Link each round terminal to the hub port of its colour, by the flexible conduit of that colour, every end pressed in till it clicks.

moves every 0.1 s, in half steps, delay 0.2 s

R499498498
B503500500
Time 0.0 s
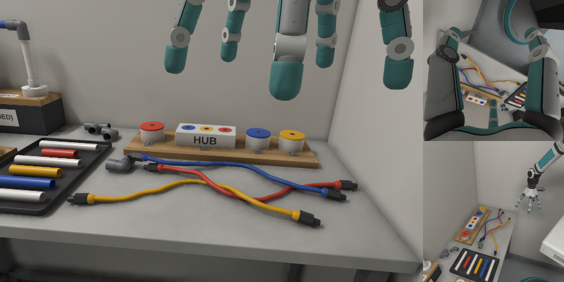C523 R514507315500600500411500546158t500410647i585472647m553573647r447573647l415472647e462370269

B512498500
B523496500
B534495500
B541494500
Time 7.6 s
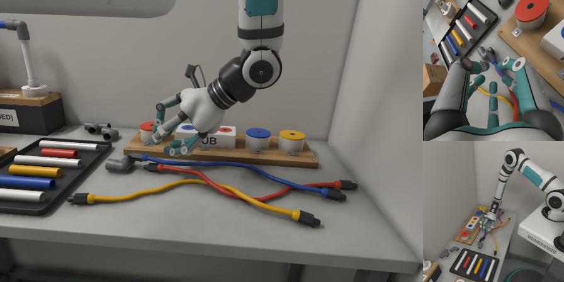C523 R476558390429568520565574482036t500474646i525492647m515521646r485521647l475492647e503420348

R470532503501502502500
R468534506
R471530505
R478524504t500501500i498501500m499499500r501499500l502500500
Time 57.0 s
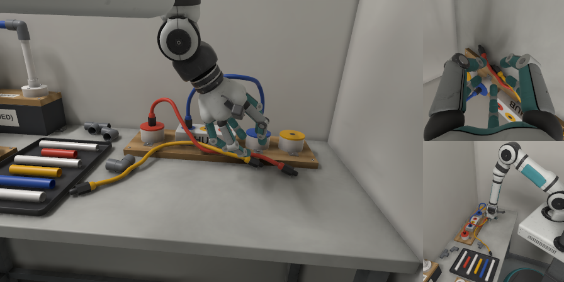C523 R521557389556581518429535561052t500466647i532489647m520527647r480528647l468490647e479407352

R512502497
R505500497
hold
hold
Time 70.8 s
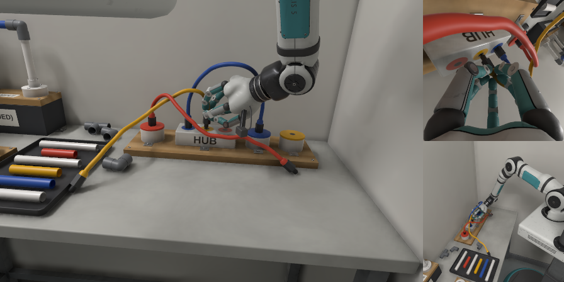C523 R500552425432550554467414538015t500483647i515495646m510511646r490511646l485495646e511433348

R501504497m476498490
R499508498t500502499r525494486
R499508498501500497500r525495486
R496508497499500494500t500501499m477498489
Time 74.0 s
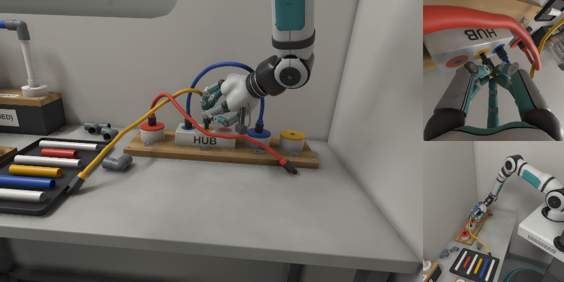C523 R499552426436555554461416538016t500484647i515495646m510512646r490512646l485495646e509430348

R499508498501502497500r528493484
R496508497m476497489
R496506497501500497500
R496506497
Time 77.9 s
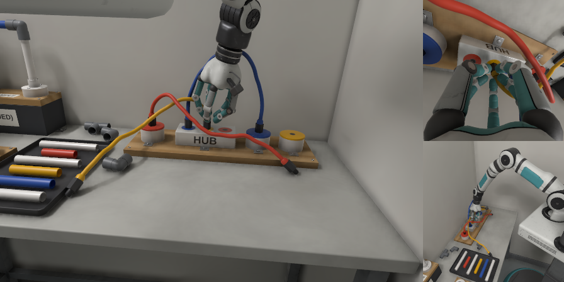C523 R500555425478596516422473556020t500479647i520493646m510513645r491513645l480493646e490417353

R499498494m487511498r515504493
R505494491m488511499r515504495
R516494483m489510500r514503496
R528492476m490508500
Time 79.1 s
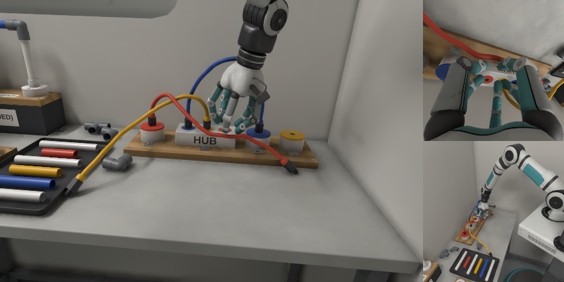C523 R512556410479597515422474557036t500473647i526492646m508528646r496520642l474491646e497412348

R515518448
R513514458
R507510472
R504506485
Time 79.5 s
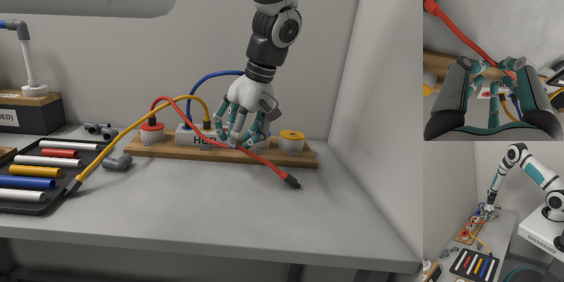C523 R516561398479597515422474557038t500473647i526492646m515522646r485522646l474491646e502412345

R501502493
hold
hold
R504490489505502491500t500499500m501501500r499501500l499500500
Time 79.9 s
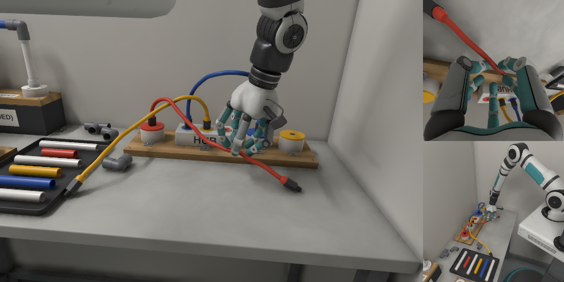C523 R517562394479597515422474557038t500473647i526492646m515522646r484521646l474491646e503412344

R508482481508506483500i501499501
R512474474510508473500
R515474471509508467500i501500500
R518478467505508464500
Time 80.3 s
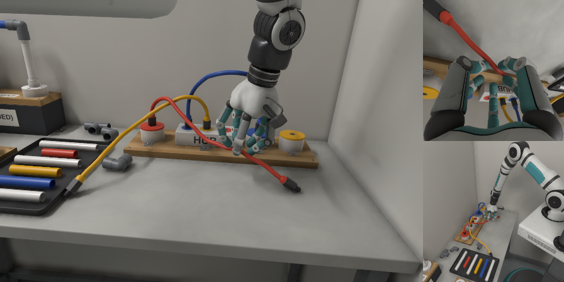C523 R518560392487597519421479558040t500472647i527491647m516523646r484522646l474491646e501406341

R519486465502508462500
R519494465502506462500
R521500461502506462500
R521506459499504461500
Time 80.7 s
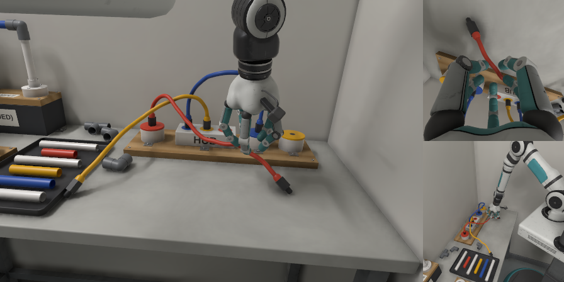C523 R522556387511597523421495561040t500472647i527492647m516523646r483522646l473491646e496401340

R521508461495502461500
R518508467491502467500
R514506473492500473500
R511504481495500480500
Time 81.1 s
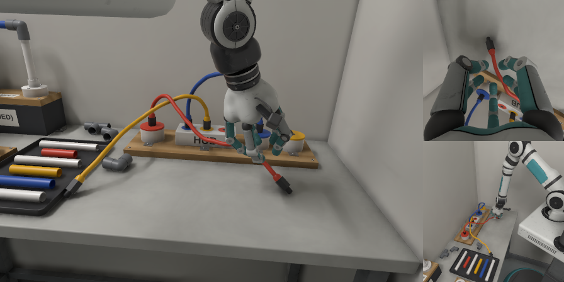C523 R528557379539590522425517563040t500472647i527492647m516523646r483522646l473491646e492402343

R507504486496500486500
hold
R503500496498500496500
hold
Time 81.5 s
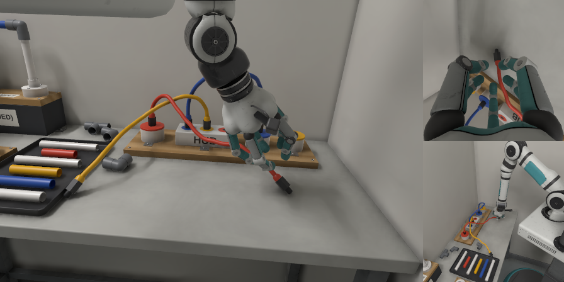C523 R530558375552583518428531562040t500472647i527492647m516523646r483522646l473491646e490405346

hold
hold
R502502499502508504500
R503506501503514507500
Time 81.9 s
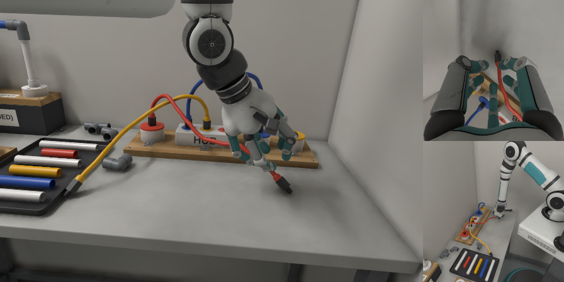C523 R531558375553583517429533562040t500472647i527492647m516523646r483522646l473491646e490406347

R504508503504518509500
R504510503504522509500
R504512503504524509500
R504514503505524511500
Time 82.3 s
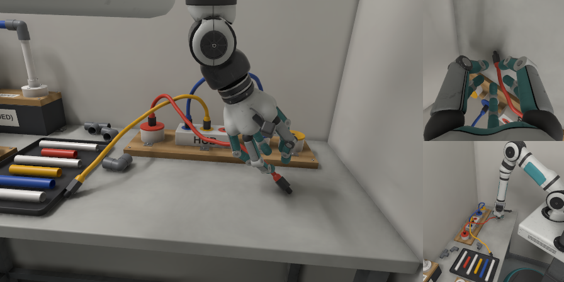C523 R531560376551585512436527572040t500472647i527492647m516523646r483522646l473491646e491407347

R508518503507522510500
R512524501507520510500
R513526500503512507500
R512524501t500502500i498500500m500499500r501500500l501500500
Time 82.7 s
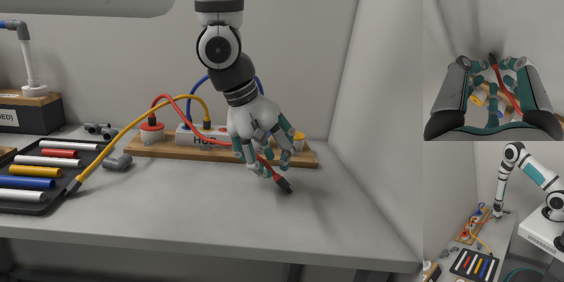C523 R532564377547588508446521581040t500472647i527492647m516523646r483522646l473491646e492409348

R509518500500502500500t500505500i495501500m498496500r503497500l504501500
R506510499t500509500i492502500m495494500r505494500l508503500
R503504496t500508500i490503500m494492500r506492500l510503500
Ri495502500m497496500r502496500l505502500
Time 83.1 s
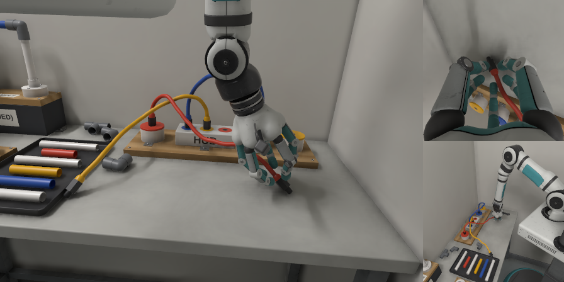C523 R534569377545589507449519584033t500477647i523492647m515520646r486520646l476492647e495414350

Rt500504500i495502500m497496500r503496500l505502500
Rt500504498i495502497m496496497r504496497l505502497
Rt500513493i482506490m488485490r512485490l517506490
Rt500501500i499500500m497498500r502498500l501500500
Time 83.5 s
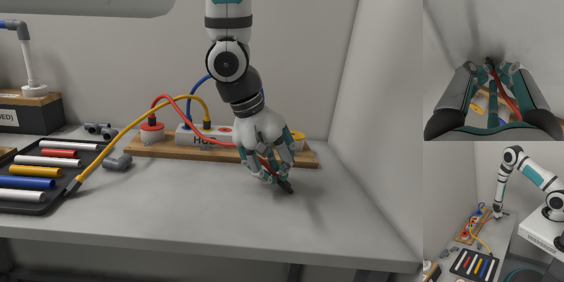C523 R535569377545589507449519584022t500483647i517495647m512515647r488516647l483495647e495414350

Rt500503499i495502498m493495496r507495497l505501498
hold
Rt500498501i502499502m497501500r503501500l497499502
R501496497t500496502i505498503m497503501r502503501l495498503
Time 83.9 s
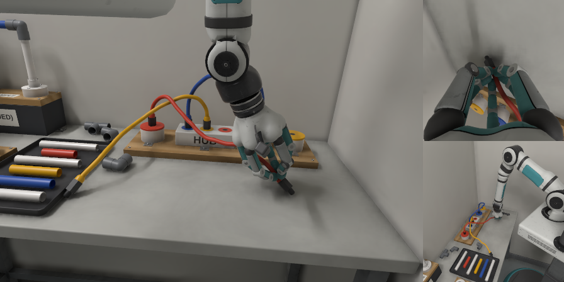C523 R535569377545589507449519584014t500487645i510497644m512511646r488511646l489497644e495414350

R500488500r503503502
R499476503m496502501r504502501
R496458506m495501500
R494448507r504500499
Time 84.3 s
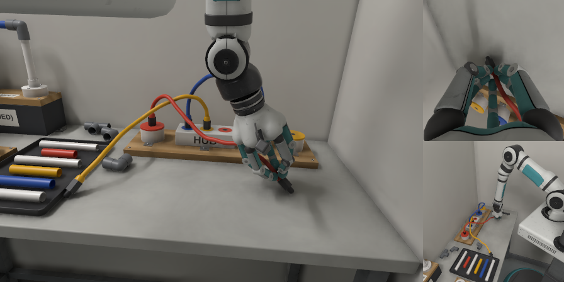C523 R535567378545589507449519584019t500484646i514495646m513513647r488514647l486495646e495414349

R494448507i501500500m494500498r505499498
R497460504m493499498
R499476503m493499497
R500488500r506498497
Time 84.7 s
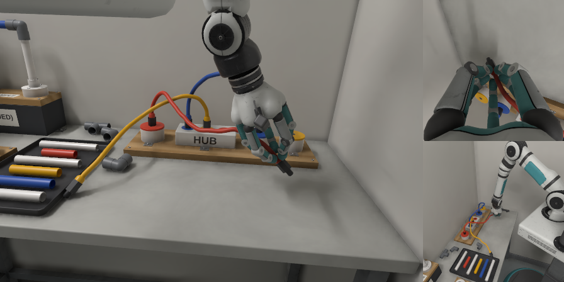C523 R533557379545589507449519584020t500484646i515495646m512514648r488515648l485495646e492406346

Rm492499497r507498497
Rm492499497
hold
Rm491498496r508498497
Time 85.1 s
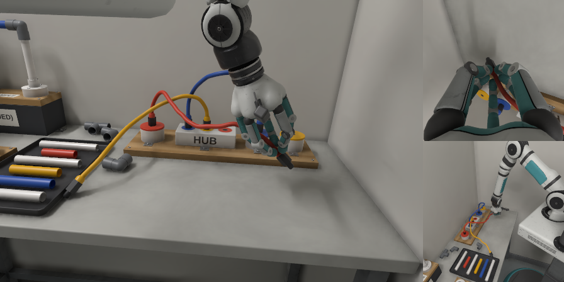C523 R533555380545589507449519584019t500484646i515495646m512514648r488514647l485495646e491403345

R496496500504500503500
R481488507507502510500m490498496r509497497
R467482515510506517500
R454476524515508522500
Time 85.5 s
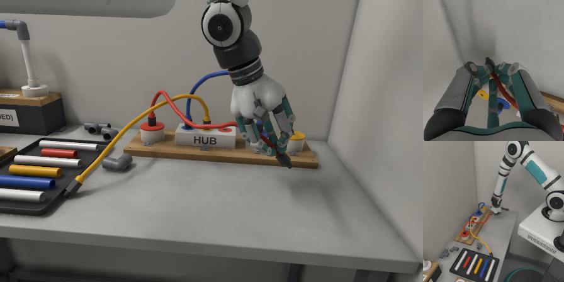C523 R532555380543590508449517584019t500484646i515495646m512514647r489514647l485495646e491403344

R447474527519510526500m489498496
R447472529522510527500r509498497
R453476531521510526500m488498495r510498496
R461482534521510526500
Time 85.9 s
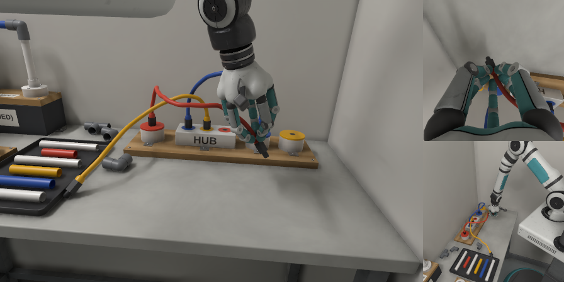C523 R522550386529594516453499588018t500484646i515495646m512513647r489513647l485495646e488397341

R468486540522512527500m487498495r510497496
R476490542522512527500
R483492548521512526500r511498496
R490498553521512526500m487498495
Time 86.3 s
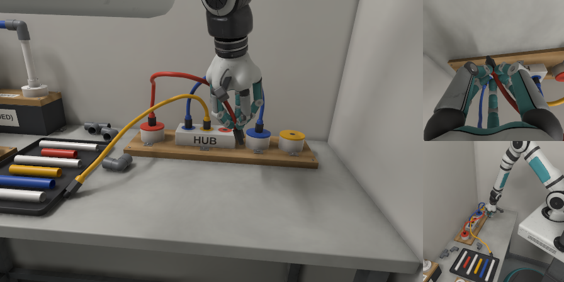C523 R513547395512595529463477590018t500484646i515495646m511513647r489513647l485495646e488394338

R496500557521514526500m486498495
R500502560523514525500r512498496
R501502559522512523500
R503504554523510520500m485499495
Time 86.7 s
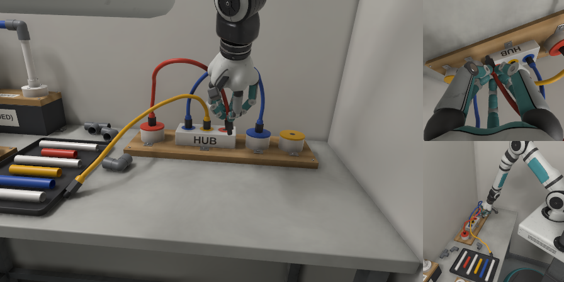C523 R510546407498590543478458588018t500484646i515495646m511513647r489513647l485495646e491397340

R502502546521510517500
R501502535517508512500r513498495
R502500523511504508500m485498494
R502498513507502506500
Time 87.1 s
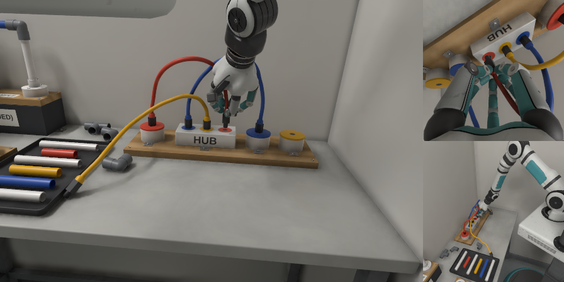C523 R510547419490582556492443582018t500484646i515495646m511513647r489513647l485495646e495404343

R501498506m484498494r514497495
R501498502503500501500
R500498500
Rr515497495
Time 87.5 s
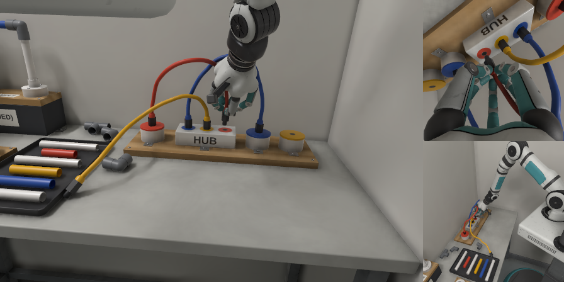C523 R510547423488579560495440579018t500484646i515495646m511513647r489513647l485495646e496406344

hold
Rm483498493r515497494
hold
R502502499502502499500
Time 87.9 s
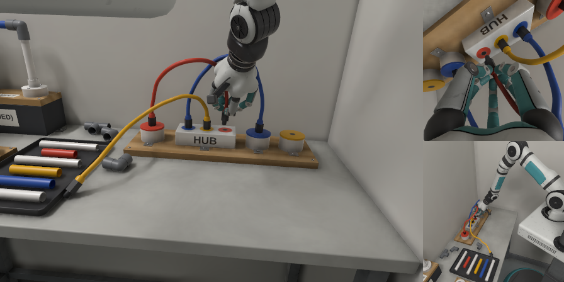C523 R510547423488579560495439579018t500484646i515495646m511513647r489513647l485495646e496407345

R504510503504502498500r515498494
R504516503503500496500m482498493r516498494
R504510500
Rm482498492
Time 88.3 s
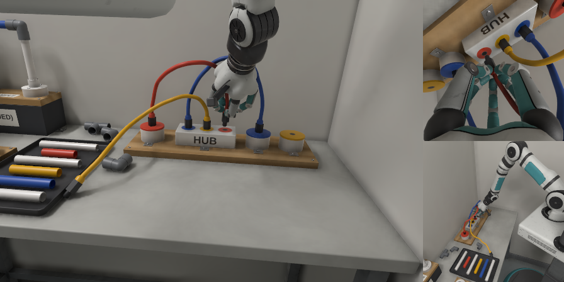C523 R511549424489578561495438578017t500484646i515495646m511513647r489513647l485495646e496408345

R501496497r516498493
hold
Rr517498493
Rm481498492
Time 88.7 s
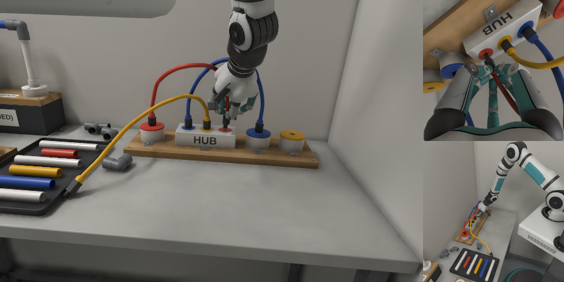C523 R511550424490578561494438578017t500484646i515495646m510513647r489513647l485495646e496409346

hold
R499500498
R499502498
R499506498r518498493
R501506497
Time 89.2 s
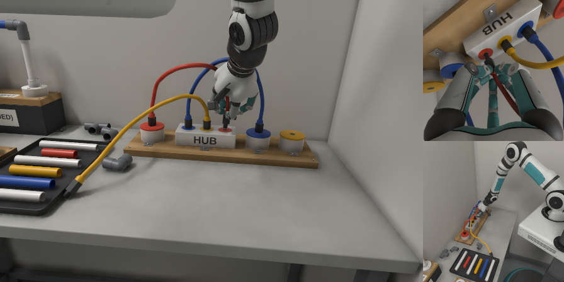C523 R511550424490578561494438578017t500484646i515495646m510513647r489513647l485495646e496409346

R501508497502500499500
R498508496504500498500m480498492
R495508494506500495500r519498493
R494508492507500492500
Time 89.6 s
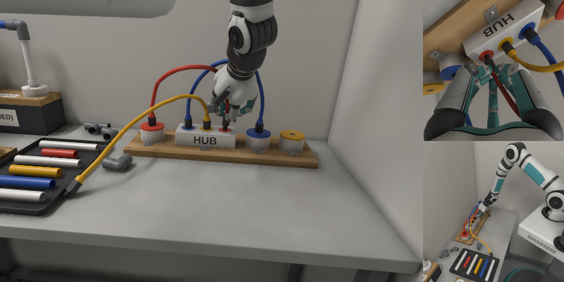C523 R511552424490578562494438578017t500484646i515495646m510513647r489513647l485495646e497411347

R497508493507500492500
R497508493506500493500r519497493
hold
Rr519496492
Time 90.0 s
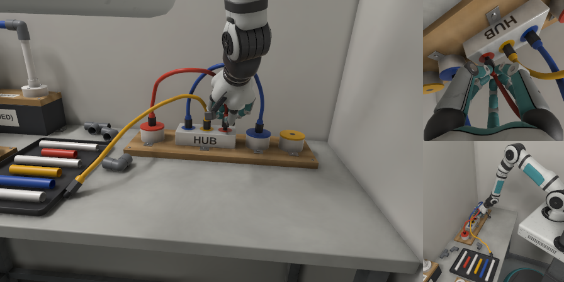C523 R510553424494575566491434574018t500484646i515495646m510514647r490514647l485495646e496412348

Rm480496491
Rr519495492
R500504496496500502500m480495491
R500504496487500502500m480495490
R499506494478500501500r520494491
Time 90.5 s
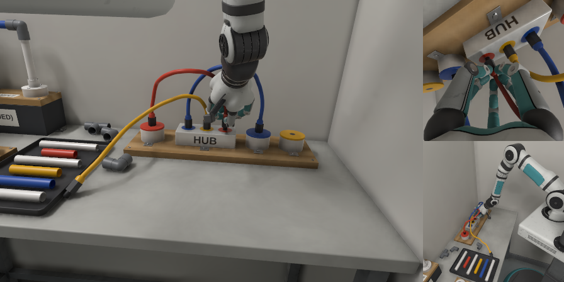C523 R510553424495574567490433573019t500484646i515495646m510515647r490515647l485495646e496412348

R497510495472500502500
R498512496471502500500m479494490
R499514494475502499500
R498518492478500499500r519493491
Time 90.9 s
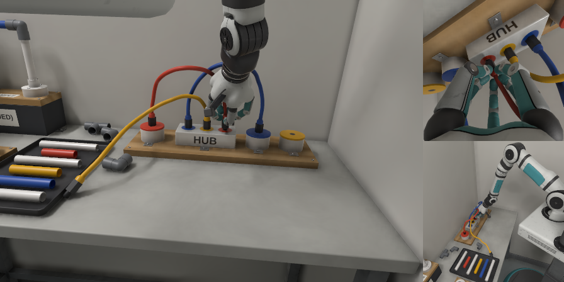C523 R510554423494582558490442581019t500484647i515495646m510515647r490515647l485495646e494411348

R500524491482500500500
R500530491491498500500m479493490
R499534489496496500500r519493491
R498530487496492500500r519493491
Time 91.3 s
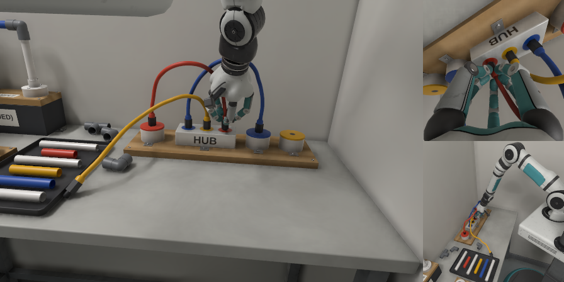C523 R510555423495589546490454588018t500484647i515495646m510514647r491514647l485495646e492410349

R497532488496488500500
R498534487494488501500r519492491
R498532487494492501500m480492491r519492492
R497532488494496501500r519491492
